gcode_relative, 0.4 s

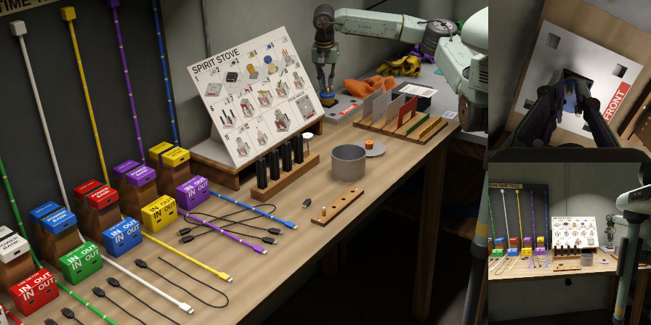R 823 -21 952, 10 -14 -99, -84 -55 0, 15. Base. Camera -483 1326 1703, 70 -52 -49, -63 -78 -8

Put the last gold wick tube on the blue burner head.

G91 G1 X-41.9 Y18.9 Z40.3 A0.0 B0.0 C0.5 S24.0
